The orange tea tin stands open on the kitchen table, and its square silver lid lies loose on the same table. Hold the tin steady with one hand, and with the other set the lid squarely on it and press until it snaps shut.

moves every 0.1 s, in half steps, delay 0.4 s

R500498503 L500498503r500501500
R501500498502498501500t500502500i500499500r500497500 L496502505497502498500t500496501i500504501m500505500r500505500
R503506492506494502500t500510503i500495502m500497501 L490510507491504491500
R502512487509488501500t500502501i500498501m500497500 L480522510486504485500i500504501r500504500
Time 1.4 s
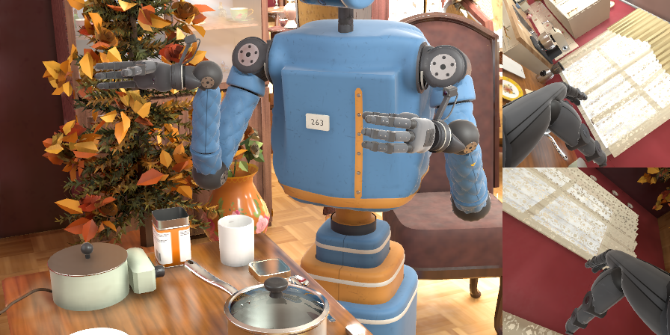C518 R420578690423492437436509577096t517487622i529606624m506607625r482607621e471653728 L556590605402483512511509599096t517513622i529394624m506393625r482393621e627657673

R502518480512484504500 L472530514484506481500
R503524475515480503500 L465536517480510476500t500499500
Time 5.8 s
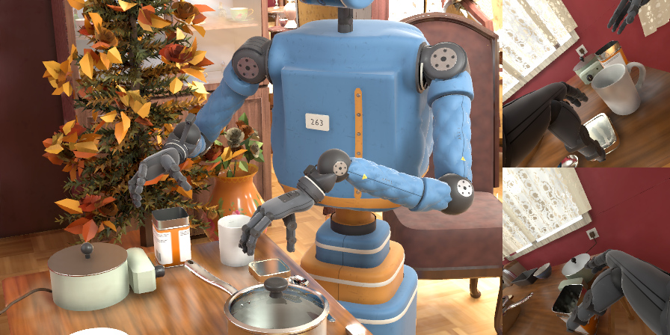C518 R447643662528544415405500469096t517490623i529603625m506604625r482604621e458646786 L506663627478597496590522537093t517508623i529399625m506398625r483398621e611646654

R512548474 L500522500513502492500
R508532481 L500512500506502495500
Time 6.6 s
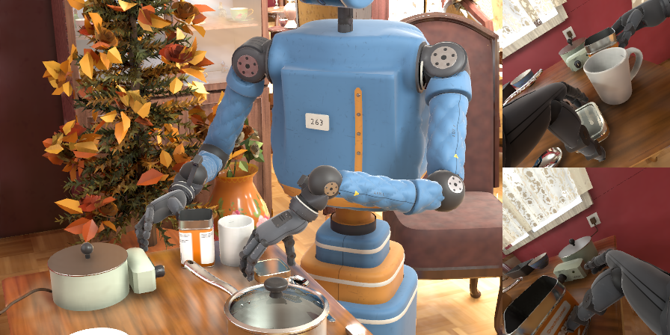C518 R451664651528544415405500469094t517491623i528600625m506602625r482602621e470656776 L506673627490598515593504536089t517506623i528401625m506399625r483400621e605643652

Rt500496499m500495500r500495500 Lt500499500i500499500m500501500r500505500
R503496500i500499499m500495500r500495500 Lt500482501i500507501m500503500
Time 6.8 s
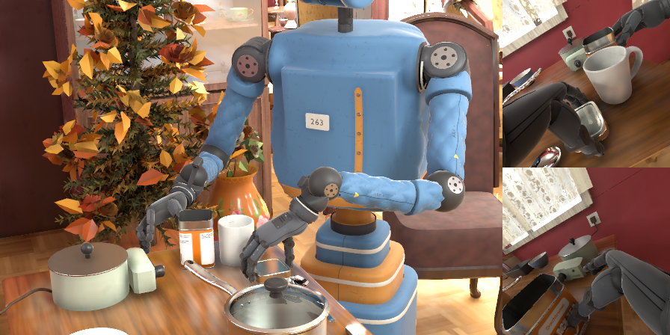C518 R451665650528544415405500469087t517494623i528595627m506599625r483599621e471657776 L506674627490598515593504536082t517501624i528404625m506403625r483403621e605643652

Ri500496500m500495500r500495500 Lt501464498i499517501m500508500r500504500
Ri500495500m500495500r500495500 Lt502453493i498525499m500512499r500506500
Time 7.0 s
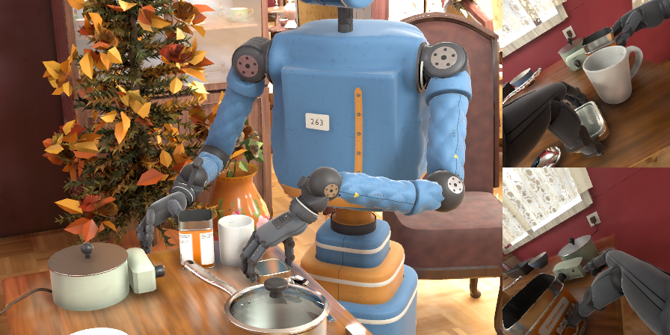C518 R451665650528544415405500469084t517495624i528596626m506596625r483596621e471657776 L506674627490598515593504536079t517501624i528406625m506405625r483406621e605643652

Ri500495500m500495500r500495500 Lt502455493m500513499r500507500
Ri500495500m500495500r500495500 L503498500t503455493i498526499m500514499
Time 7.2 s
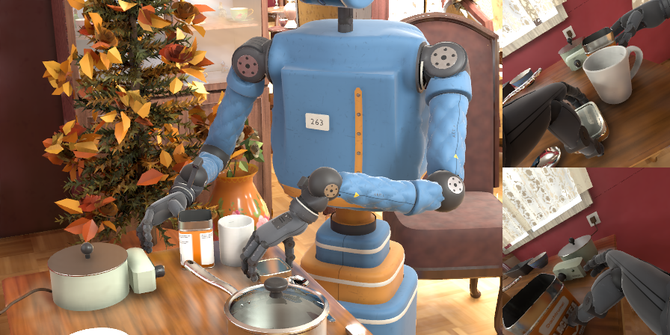C518 R451665650528544415405500469085t517494623i528597625m506593625r483593621e471657776 L506674627490598515593504536079t517502623i528406625m506406625r483408621e605643652

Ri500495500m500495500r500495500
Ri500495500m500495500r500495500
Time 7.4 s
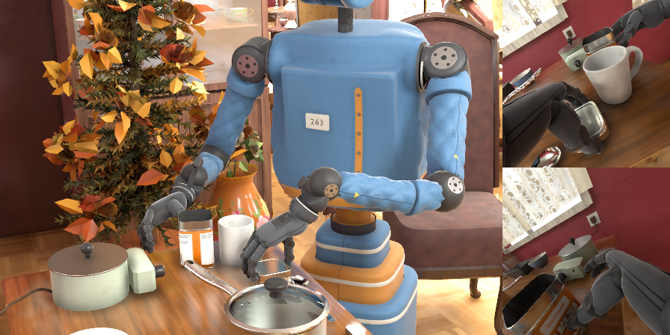C518 R451665650528544415405500469084t517491623i528594625m506590625r484590621e471657775 L506674627490598515593504536076t517498624i528407625m506406625r483407621e605643652

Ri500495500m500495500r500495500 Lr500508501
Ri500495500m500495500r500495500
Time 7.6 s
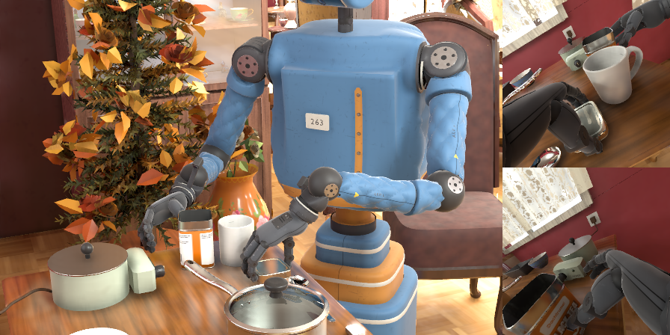C518 R451665650528544415405500469082t517491623i528591625m506587625r484587621e471657775 L506674627490598515593504536075t517498624i528407625m506406624r483407621e605643652

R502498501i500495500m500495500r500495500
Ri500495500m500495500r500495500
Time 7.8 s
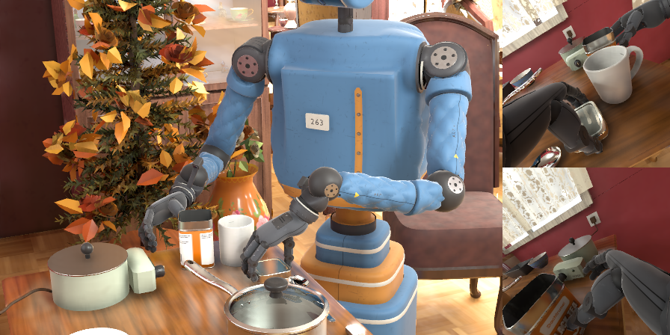C518 R451665650528544415405500469079t517491623i527589625m506585625r484584621e471657775 L506674627490598515593504536075t517498624i528407625m506406624r483407621e605643652

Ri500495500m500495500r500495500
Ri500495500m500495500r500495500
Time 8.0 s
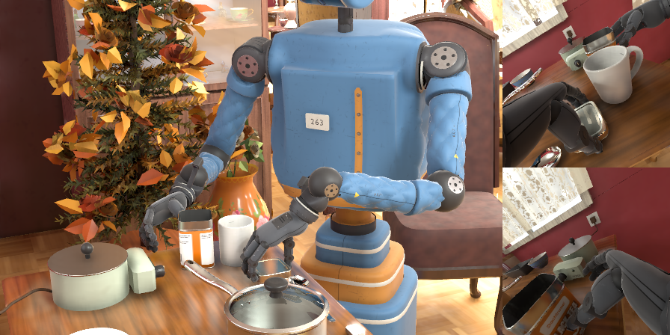C518 R451665650528544415405500469076t517491623i527586625m506582625r484581621e471657775 L506674627490598515593504537075t517498624i528407625m506406624r483407621e605643652

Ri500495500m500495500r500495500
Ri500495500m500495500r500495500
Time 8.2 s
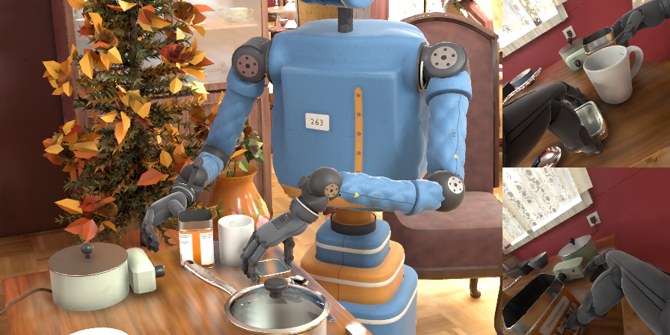C518 R451665650528544415405500469073t517491623i527582625m506578625r485578621e471657775 L506674627490598515593504537075t517498624i528407625m506406624r483407621e605643652

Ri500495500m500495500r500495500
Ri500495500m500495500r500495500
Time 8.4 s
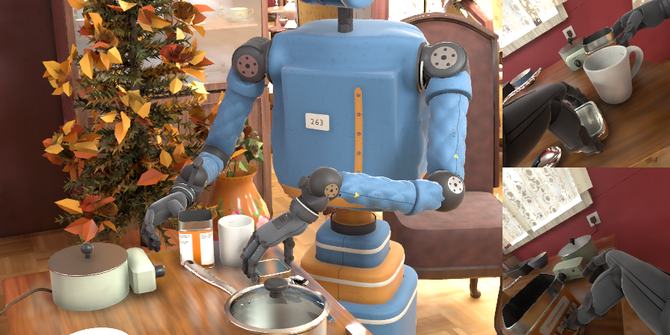C518 R451665650528544415405500469070t517491623i527580625m506575625r485575621e471657775 L506674627490598515593504537075t517498624i528407625m506406624r483407621e605643652

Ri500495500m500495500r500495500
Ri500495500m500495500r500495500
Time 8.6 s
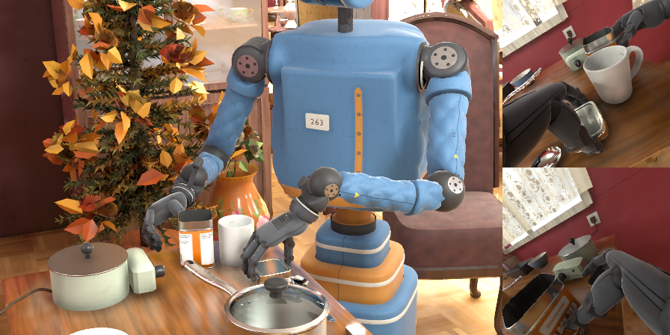C518 R451665650528544415405500469067t517491623i526576625m506572625r485572621e471657775 L506674627490598515593504537075t517498624i528407625m506406624r483407621e605643652

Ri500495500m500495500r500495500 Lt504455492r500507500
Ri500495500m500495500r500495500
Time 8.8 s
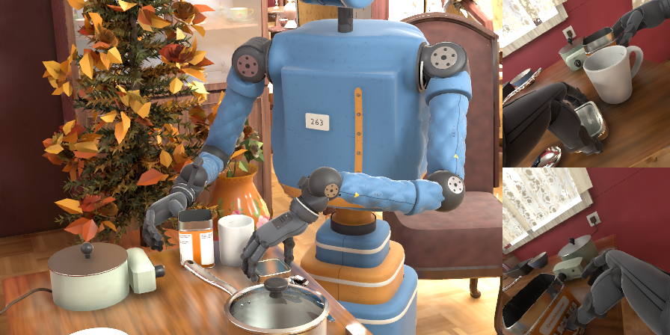C518 R451665650528544415405500469064t516491623i526573625m506569625r485569621e471657775 L506674627490598515593504537075t517498624i528407625m506406624r483407621e605643652

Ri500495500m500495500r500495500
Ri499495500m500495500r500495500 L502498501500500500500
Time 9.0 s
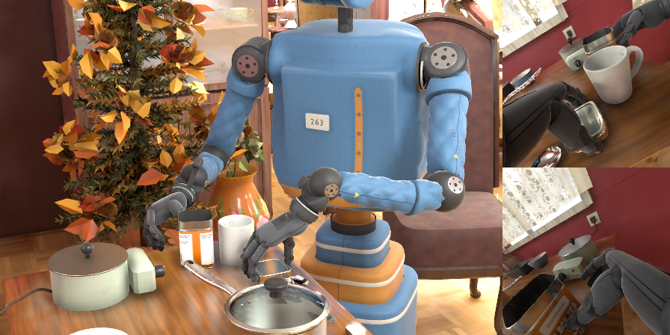C518 R451665650528544415405500469061t516491623i526570625m506565625r486566621e471657775 L506674627490598515593504536075t517498624i528407625m506406624r483407621e605643652

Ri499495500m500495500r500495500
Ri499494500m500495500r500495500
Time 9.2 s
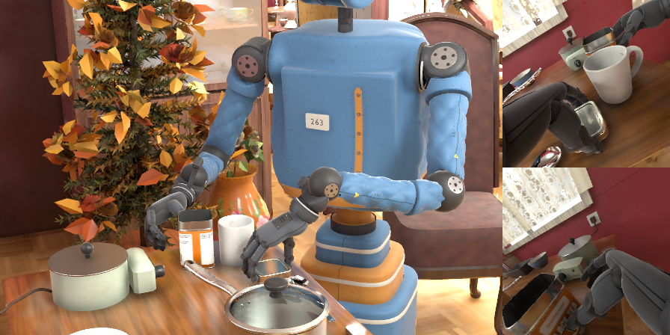C518 R451665650528544415405500469058t516491623i525567625m506562625r486562621e471657775 L506674627490598515593504536075t517498624i528407625m506406624r483407621e605643652

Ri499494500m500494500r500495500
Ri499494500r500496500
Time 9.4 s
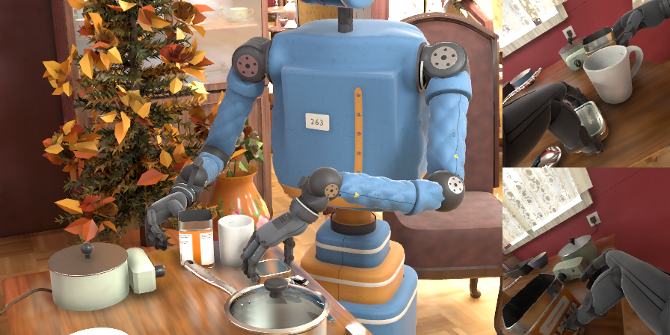C518 R451665650528544415405500469055t516491623i525564625m506559625r486559621e471657775 L506674627490598515593504536075t517498624i528407625m506406624r483407621e605643652

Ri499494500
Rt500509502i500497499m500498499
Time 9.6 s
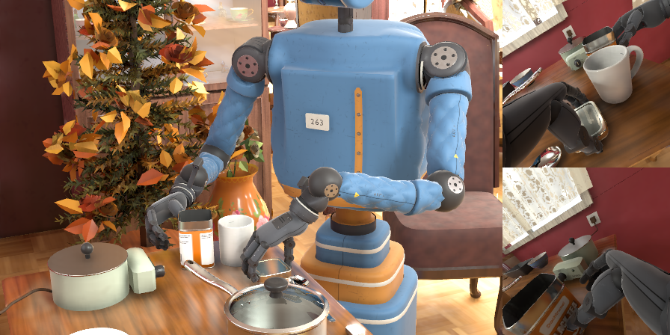C518 R451665650528544415405500469052t516491623i525561625m506556625r487556621e471657775 L506674627491598515593503537075t517498624i528407625m506406624r483407621e605643652

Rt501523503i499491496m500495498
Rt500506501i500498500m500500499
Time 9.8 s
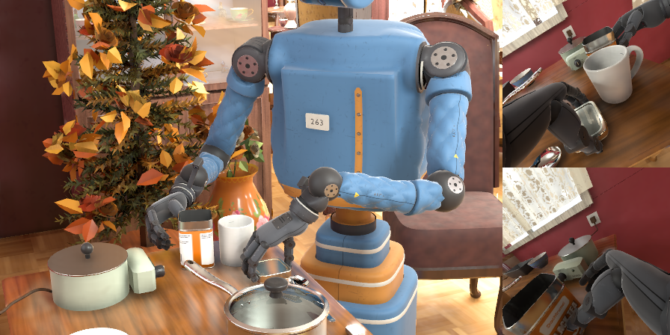C518 R451665650528544415405500469049t516491623i524558625m506554625r487554621e471657775 L506674627491598515593503536075t517498624i528407625m506406624r483407621e605643652

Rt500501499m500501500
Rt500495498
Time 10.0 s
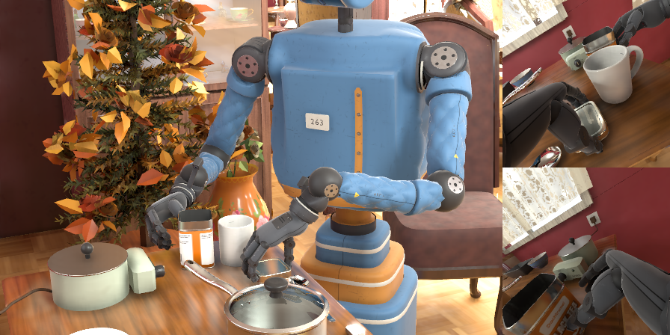C518 R451665650528544415405500469045t517491623i524554625m506551625r487552621e471657775 L506674627490598515593503536075t517498624i528407625m506406624r483407621e605643652

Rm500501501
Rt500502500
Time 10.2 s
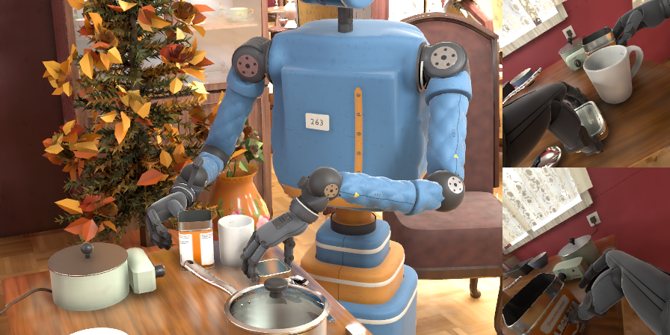C518 R451665650528544415405500469036t516499625i524551624m506550624r487552621e471657775 L506674627490598515593503536075t517498624i528407625m506406624r483407621e605643652

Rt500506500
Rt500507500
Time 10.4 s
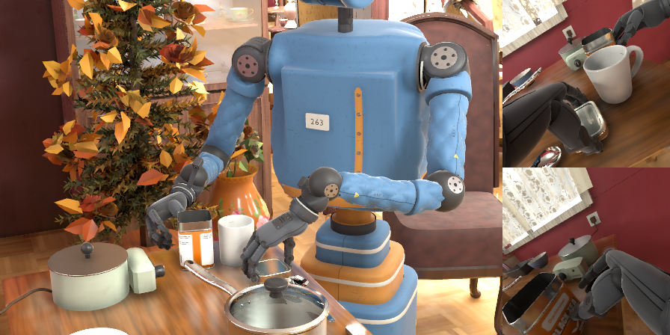C518 R451665650528544415405500469033t517501624i524551625m506550624r487552621e471657775 L506674627490598515593503536075t517498624i528407625m506406624r483407621e605643652

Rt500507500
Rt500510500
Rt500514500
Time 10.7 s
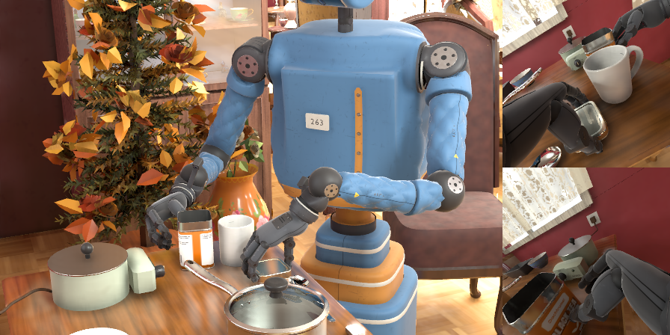C518 R451665650528544415405500469034t517501624i524551625m506551625r487552621e471657775 L506674627490598515593503536075t517498624i528407625m506406624r483407621e605643652

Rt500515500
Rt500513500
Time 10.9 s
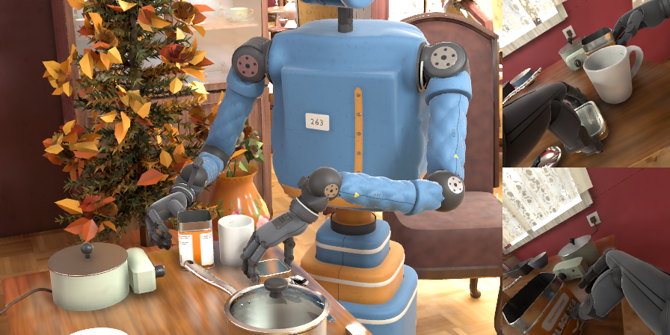C518 R451665650528544415405500469030t517505624i524551625m506551625r487552621e471657775 L506674627490598515593503536075t517498624i528407625m506406624r483407621e605643652

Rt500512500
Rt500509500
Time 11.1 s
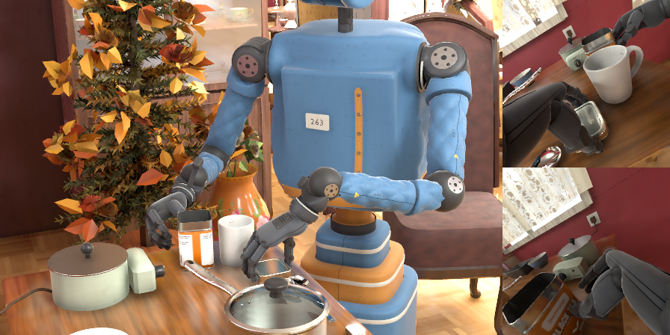C518 R451665650528544415405500469025t517509624i524551625m506551625r487552621e471657775 L506674627490598515593503536075t517498624i528407625m506406624r483407621e605643652

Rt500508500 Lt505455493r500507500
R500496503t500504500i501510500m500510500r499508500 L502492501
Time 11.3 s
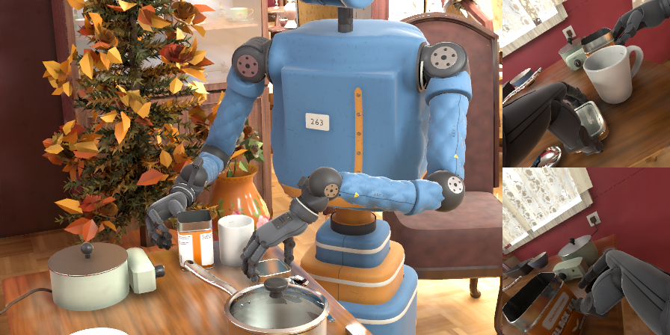C518 R451665650528544415405500469016t517518624i524551625m506551625r487552621e471657775 L506674627490598515593503536075t517498624i528407625m506406624r483407621e605643652

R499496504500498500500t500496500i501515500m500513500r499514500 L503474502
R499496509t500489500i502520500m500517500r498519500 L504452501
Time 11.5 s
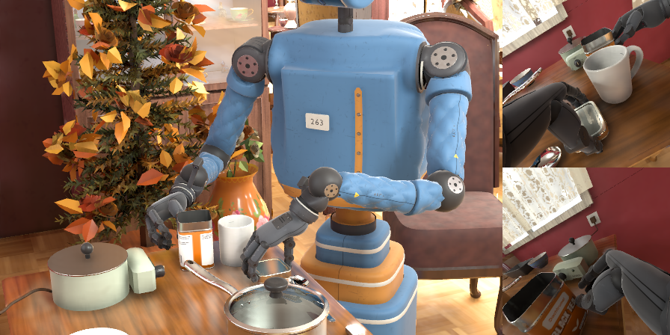C518 R451665650528544415405500469009t517526624i524551625m506551625r487552621e471657775 L506674627490598515593503536075t517498624i528407625m506406624r483407621e605643652

R501494513500496500500t500484500i502520500m500518500r498518500 L506432499
R504492515500494500500t500482500i502519500m500519500r498518500 L503418500
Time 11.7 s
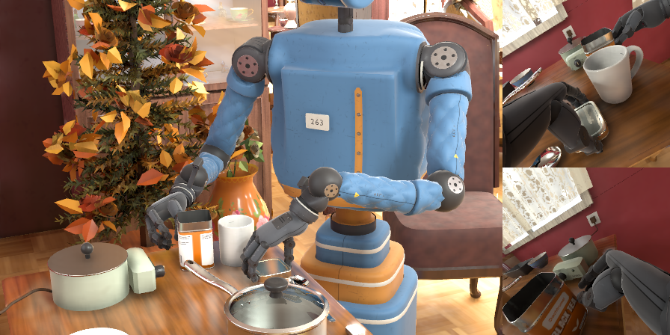C518 R451665650528544415405500469005t517530624i524551625m506551625r487552621e471657775 L506674627490598515593503536075t517498624i528407625m506406624r483407621e605643652

R505492516t500482499i502518499m500519500r499514500 L498408503
R507492515500496500500t500482500i502518500m500519500r498517500 L490402507500504500500
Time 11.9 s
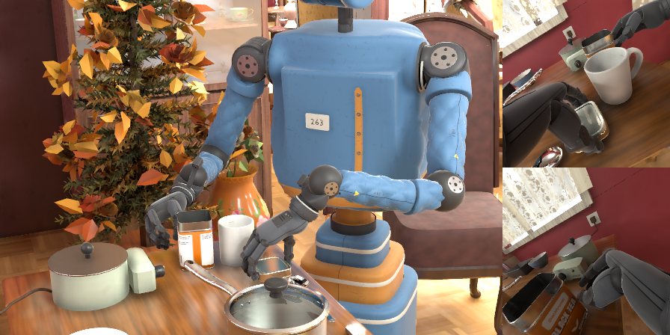C518 R451665650528544415405500469006t517532624i524555625m506556624r487555621e470656776 L506673627491598515593503536075t518498624i528407625m506406624r483408621e605642652

R509490514500494500500t500481500i502518500m500519500r498517500 L477402511500508500500
R511490513500494500500t500484500i501512501m500516500r498518500e481486513 L464410516500510500500
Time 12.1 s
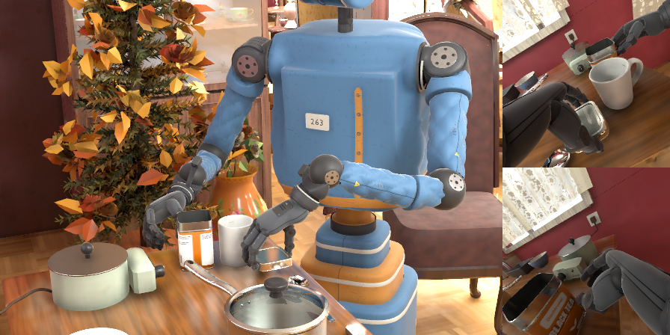C518 R451665651529544415405500468025t517526624i525567625m506566625r486568621e469656777 L506667627490598515593503537075t518498624i528407625m506406624r483408621e605640650

R512490511500494500500e485488511 L449424522500510500500t502455492r500507500
R513492512i500503499e489492509 L434440529500512500500
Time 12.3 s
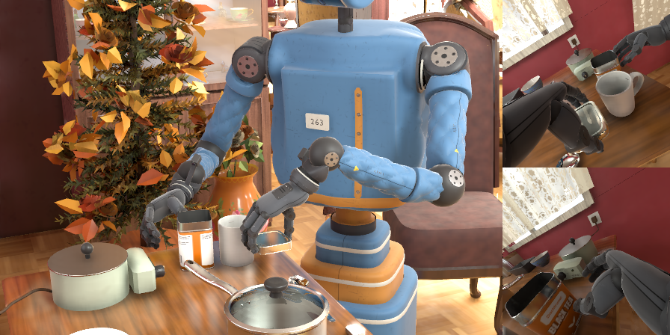C518 R451664654531544416406500466053t517512624i527582625m506581625r484581621e468654779 L506655627490598515593504537075t518498624i528407625m506406624r483408621e603637647

R515492511500496500500e491492509 L423464535500512500500
R516490509500494500500e493492507 L416490538500512500500e438448504
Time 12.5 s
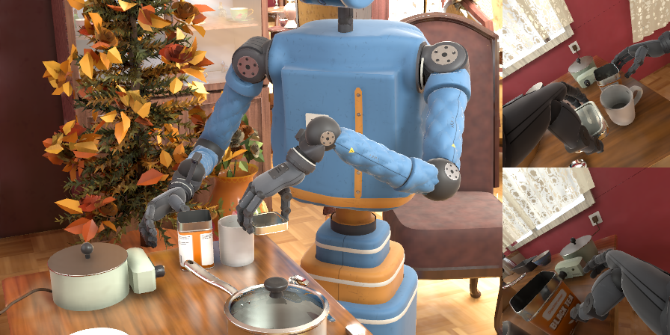C518 R452663655533544416407500464077t516500624i528594625m506593625r483591621e467653781 L504644628491598515594504534075t518498624i528407625m506406624r483408621e599632644

R516488509499494502500e491492506 L414512537500512500500e450442498
R515492506499494502500i500501500e492494504 L422526533499510502500e454448502
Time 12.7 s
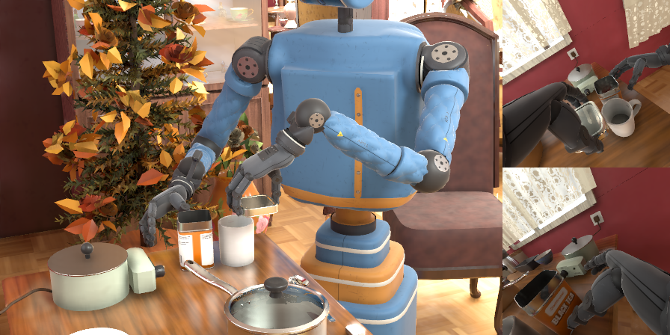C518 R453663656535544417408500462093t516492623i528600625m506602625r483601622e465652783 L498636630491598516595504530075t518498624i528407625m506406624r483408621e592627643

R515494503e493496500 L436534527499508502500e461460509
R513492502500496500500e494498498 L450534521500506503500e466470513
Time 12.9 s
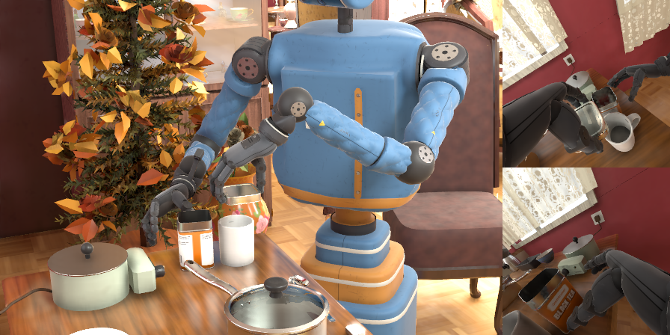C518 R455662657536544418408500460094t517491623i529601625m506603625r482603621e464651784 L489632634493598516597503525075t518498624i528407625m506406624r483408621e583622644

R510494500e495498494 L465528514500504503500e475480511
R505494496500498500500e495500494 L479520509499504502500e484486508
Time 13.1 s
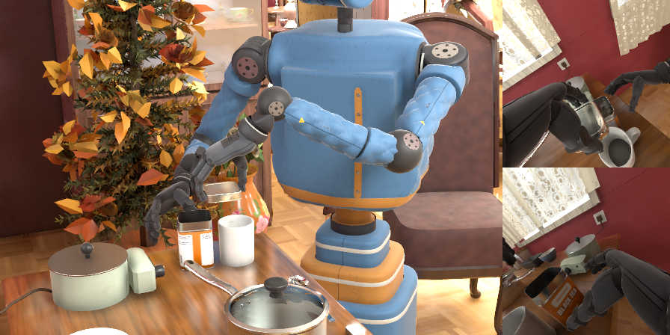C518 R456661658537544418409500459095t517491623i529602624m506603625r482603621e464650785 L482632637494598517598502522075t518498624i528407625m506406624r483408621e577615643

R504496498e496500495 L492510504499502502500e492494504
hold
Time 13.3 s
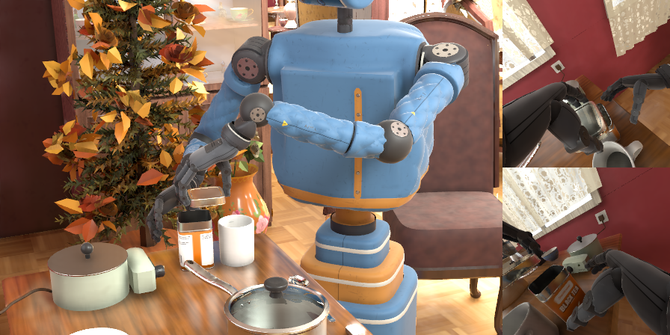C518 R458661658539544419410500457095t516491623i529603624m506603625r482603621e463649786 L472637641495598517599502517075t518498624i528407625m506406624r483408621e572610644

hold
hold
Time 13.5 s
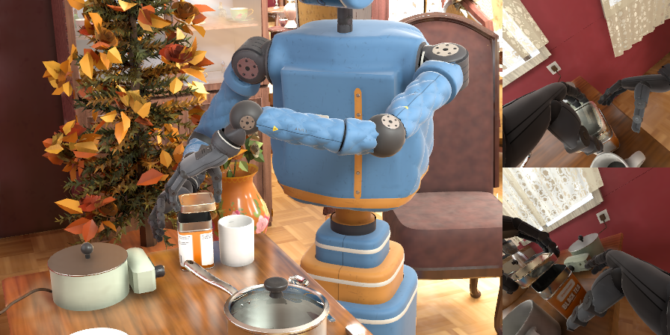C518 R459660658540544419410500456095t516491623i529603624m506603625r482603621e463649785 L467640643495598517599502515075t518498624i528407625m506406624r483408621e569607646

hold
hold
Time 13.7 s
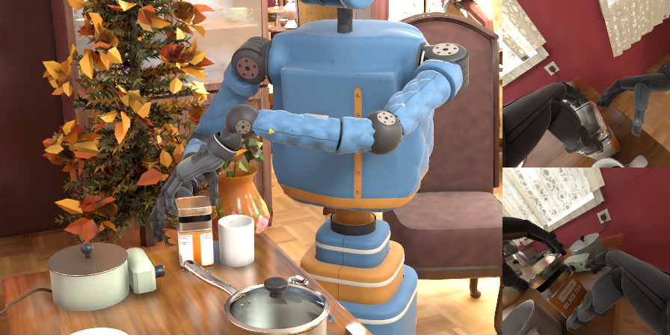C518 R459660658540544420411500455095t516491623i529603624m506603625r482603621e462649785 L466642643495598517599503514075t518498624i528407625m506406624r483408621e568606646

L504496501
hold
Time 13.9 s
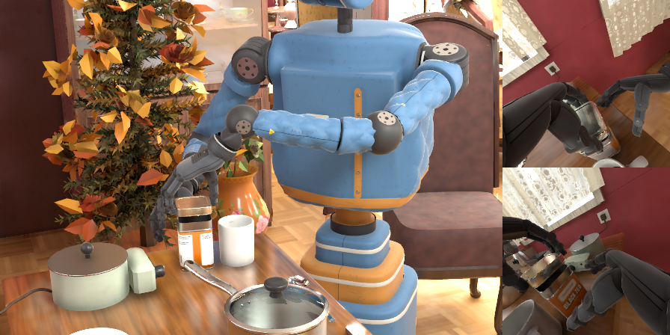C518 R459660658540544420411500455095t516491623i529603624m506603625r482603621e462649785 L466642643495598517599503514075t518498624i528407625m506406624r483408621e569607646

hold
R509500487 L503496502
R517502470
R523504458
R526506454
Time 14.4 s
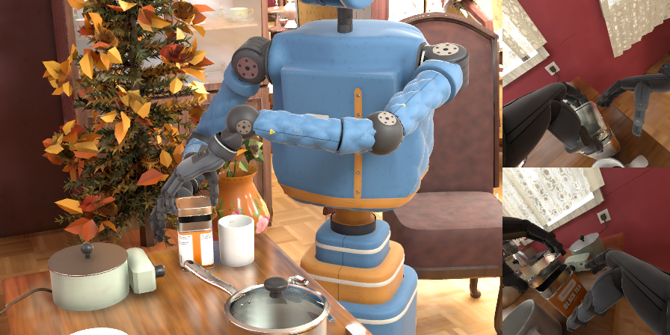C518 R459660658540544420411500455095t517491623i529603624m506603625r482603621e462649785 L466642643495598517599503514075t518498624i528407625m506406624r483408621e569607646

R521504464
R515502476t500504501i500496501m500498500r500498500
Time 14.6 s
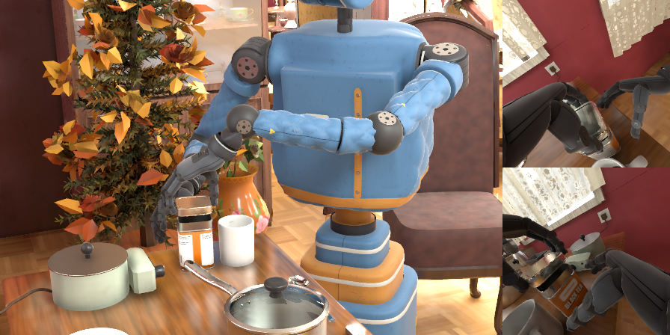C518 R460661656540544420411500455095t516491623i529603624m506603625r482603621e463650784 L466642643495598517599503514075t518498624i528407625m506406624r483408621e569607646

R509500487t500507501i499494501m500496500r500496500
R506498495i499494500m500495500
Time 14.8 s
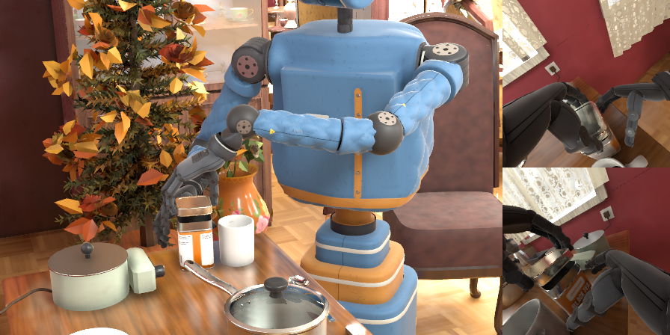C518 R462662651540544420411500455095t517491623i529603624m506603625r482603621e465653779 L466642643495598517599503514075t518498624i528407625m506406624r483408621e569607646

Rt500504500m500495500r500496500
Rt500502500i500497500m500495500r500496500
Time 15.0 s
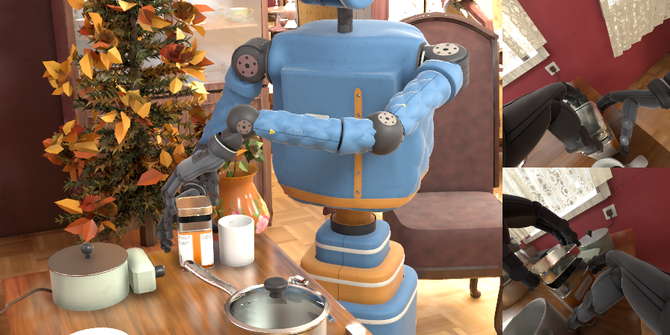C518 R464663647540544420411500455095t517491623i529603624m506603625r482603621e467655774 L466642643495598517599503514075t518498624i528407625m506406624r483408621e569607646

R502500501t500502500i500496500m500495500r500496500
R502502501t500503500i500495500m500495500r500496500 Lt502455493i498525499
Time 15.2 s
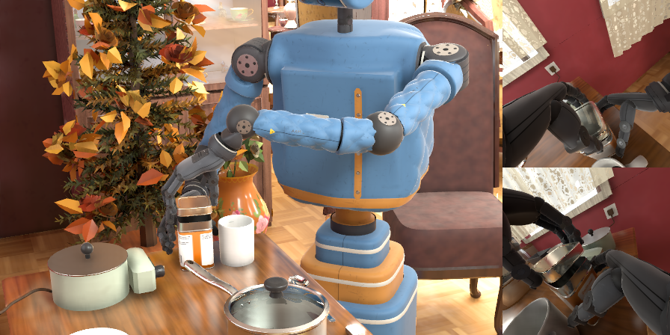C518 R465663646540544420411500455087t517496624i528598625m506600625r483600621e468656772 L466642643495598517599503514075t518498624i528407625m506406624r483408621e569607646

Rm500495500r500496500
Rt500502500i500502500m500495500r500496500
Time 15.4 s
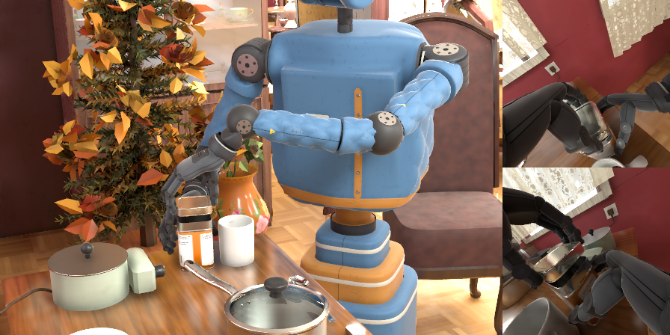C518 R465663646540544420411500455082t517498624i528596625m506597625r483598621e468656772 L466642643495598517599503514075t518498624i528407625m506406624r483408621e569607646

Rt500498500m500495500r500496500
Rm500495500r500496500
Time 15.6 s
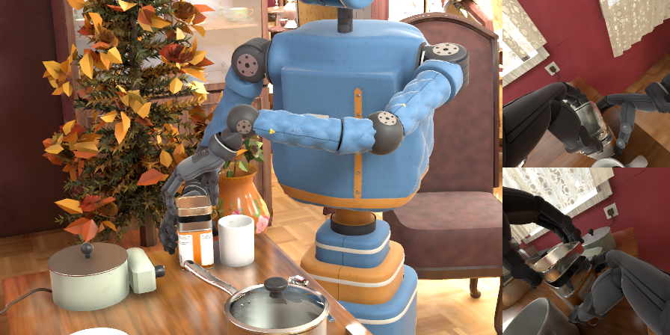C518 R465663646540544420411500455079t517499624i528594625m506595625r483596621e468656772 L466642643495598517599503514075t518498624i528407625m506406624r483408621e569607646

Rt500514501i499490501r500495500
Rt501533498i498480500m500492499 L504504501
